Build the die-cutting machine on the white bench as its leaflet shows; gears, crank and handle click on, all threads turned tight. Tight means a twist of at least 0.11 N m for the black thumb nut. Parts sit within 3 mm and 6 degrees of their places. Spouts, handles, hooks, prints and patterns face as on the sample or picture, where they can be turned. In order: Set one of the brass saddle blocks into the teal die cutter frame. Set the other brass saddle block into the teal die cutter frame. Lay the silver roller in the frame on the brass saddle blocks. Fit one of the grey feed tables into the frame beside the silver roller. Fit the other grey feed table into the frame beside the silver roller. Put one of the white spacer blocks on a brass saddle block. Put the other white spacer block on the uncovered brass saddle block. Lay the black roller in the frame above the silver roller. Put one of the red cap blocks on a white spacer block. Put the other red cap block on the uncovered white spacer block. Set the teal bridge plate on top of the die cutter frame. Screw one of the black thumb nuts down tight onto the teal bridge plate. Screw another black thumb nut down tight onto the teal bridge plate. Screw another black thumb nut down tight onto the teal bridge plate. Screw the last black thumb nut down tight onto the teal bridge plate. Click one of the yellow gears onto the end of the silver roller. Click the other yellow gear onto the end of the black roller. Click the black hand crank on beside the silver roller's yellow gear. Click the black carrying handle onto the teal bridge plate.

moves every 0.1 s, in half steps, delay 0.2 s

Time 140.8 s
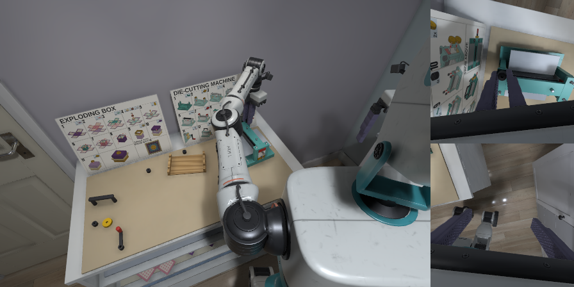C546 R627637373500600500600500498128e688587333 L527671441494600499556503417018e502613373

L500500500493608499500
L500500500493608499500
L499500498491610500500
L499500498492610502500
L499500498492610502500e504494500
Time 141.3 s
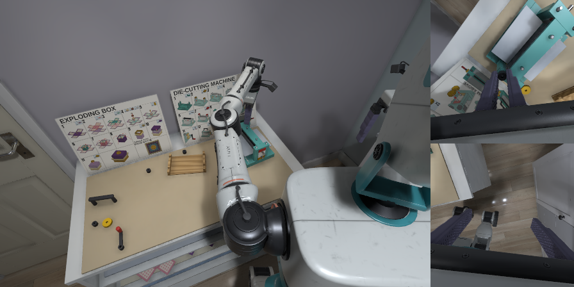C546 R627637373500600500600500498128e687587333 L527671442495600500458498409018e501613373

L499500498492610502500
L499500498490608503500
L499500498491608505500
L496500497493610504500e505492502
L496500497493610504500
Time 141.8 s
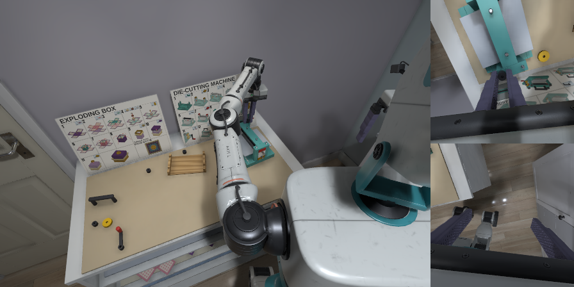C546 R627637373500600500600500498128e687587333 L528671442496600500401496489018e501613373

L496500497493610504500
L496500497495610503500
L497500499494610501500
L496500497492610502500
L497500499494608501500e500492500
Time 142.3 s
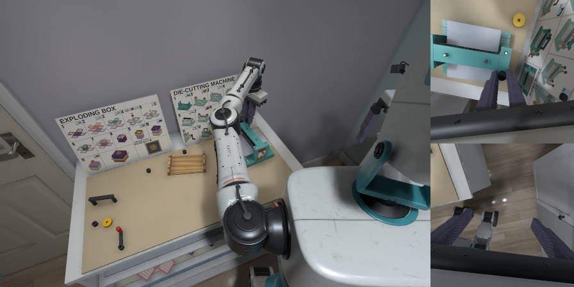C546 R627637373500600500600500498128e688587333 L528671442495600500441497581018e501612373

L496500500494608501500
L496500500494610501500
L496500500492610502500
L496498500492610502500
L496498500492608502500
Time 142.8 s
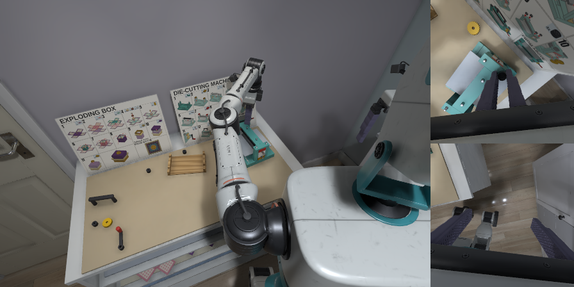C546 R627637373500600500600500498128e688587333 L528671441495600501539501592018e500611373

L496498500492608502500
L496498500495602503500e509490500
Re500502500 L496498502496564502500
L496498502497522504500e508496498
hold
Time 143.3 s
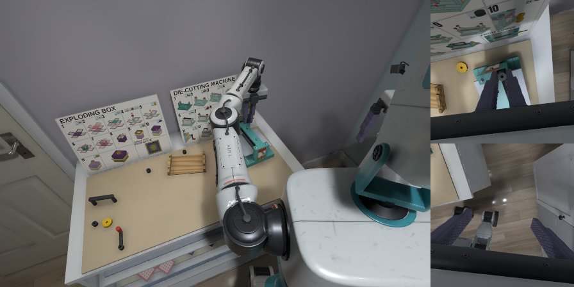C546 R627637373500600500600500498128e687588333 L528671441496600500598504520018e500611373

hold
L496498502499524503500
L496498502499550503500
L496498502497558504500
L498498501497554504500
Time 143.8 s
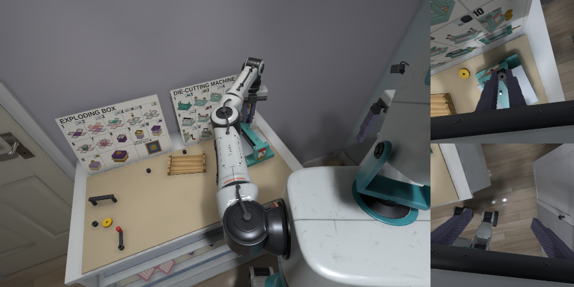C546 R627637373500600500600500498128e688587333 L528671441496600499600504503018e501611373

L498498501499534503500
hold
hold
L498498501501500502510
hold
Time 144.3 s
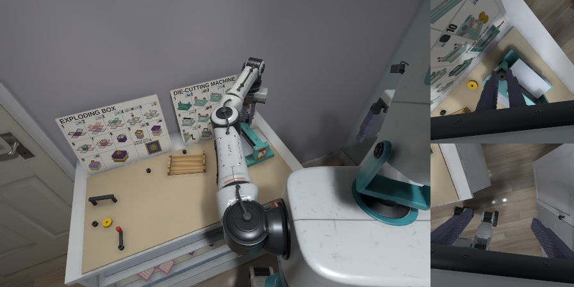C546 R627637373500600500600500498128e688587333 L528671441495600499596505471018e501611373

hold
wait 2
L500500500
L502502499500492500500
L502502499503458501500
L500500500504424500500
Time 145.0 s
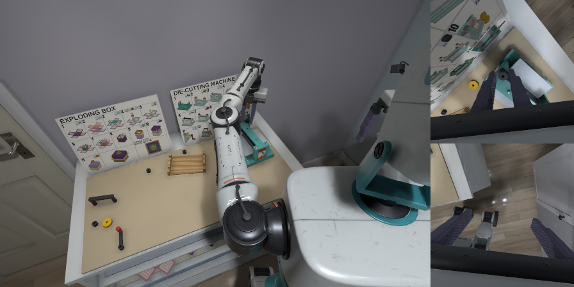C546 R627637373500600500600500498128e688587333 L527671441494600499596505471028e501611373

L500500500504406500500
L500500500504402500500e502496499
L502500499505404502500
L500500500505404502500
L500500500507402501500
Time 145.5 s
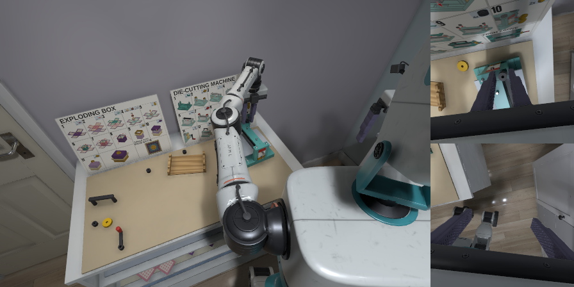C546 R627637373500600500600500498128e688587333 L527671441495600499593505537028e501611373

L500500500506402499500
L498500501504402500500e501496497
L500500500504402500500
L500500500505404502500
L500502500505404502500
